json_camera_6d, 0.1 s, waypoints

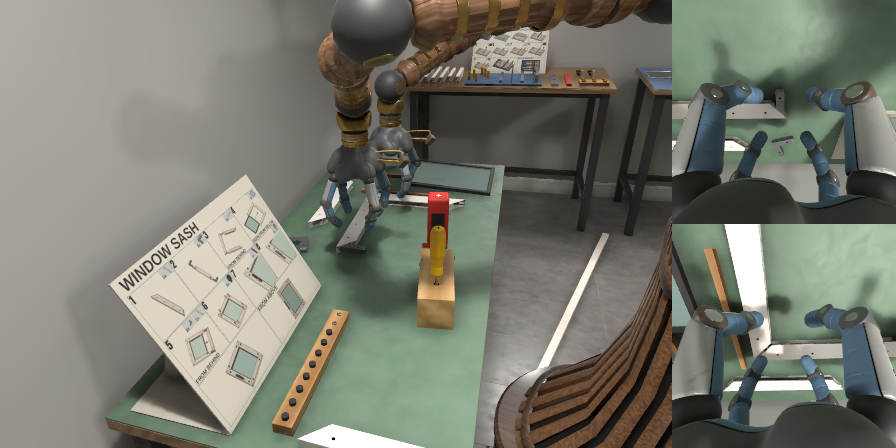R 157 -109 1443, 6 89 46, -90 24 -35, 84, tips 0 -52 179, 52 0 179, 0 52 179, -53 0 179. L 53 -22 1212, 6 88 47, 44 40 -80, 85, tips 0 52 179, 52 0 179, 0 -52 179, -52 0 179. Base. Camera 653, -6 -89 -46
{"right": {"position": [0.157, -0.109, 1.443], "rotation": [0.424, 0.394, -0.815, -0.904, 0.242, -0.353], "gripper": 0.084, "thumb": [0.000, -0.052, 0.179], "index": [0.052, 0.000, 0.179], "middle": [0.000, 0.052, 0.179], "ring": [-0.053, 0.000, 0.179]}, "left": {"position": [0.053, -0.022, 1.212], "rotation": [0.894, -0.255, 0.369, 0.445, 0.397, -0.803], "gripper": 0.085, "thumb": [0.000, 0.052, 0.179], "index": [0.052, 0.000, 0.179], "middle": [0.000, -0.052, 0.179], "ring": [-0.052, 0.000, 0.179]}, "base": [0.000, 0.000, 0.000]}

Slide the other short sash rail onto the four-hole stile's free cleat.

{"right": {"position": [0.091, -0.086, 1.404], "rotation": [0.425, 0.394, -0.815, -0.904, 0.242, -0.354], "gripper": 0.085, "thumb": [0.000, -0.052, 0.180], "index": [0.052, 0.000, 0.179], "middle": [0.000, 0.052, 0.178], "ring": [-0.052, 0.000, 0.179]}, "left": {"position": [0.048, 0.009, 1.128], "rotation": [0.887, -0.262, 0.379, 0.456, 0.386, -0.802], "gripper": 0.084, "thumb": [0.000, 0.052, 0.179], "index": [0.053, 0.000, 0.179], "middle": [0.000, -0.052, 0.179], "ring": [-0.052, 0.000, 0.179]}, "base": [0.000, 0.000, 0.000]}
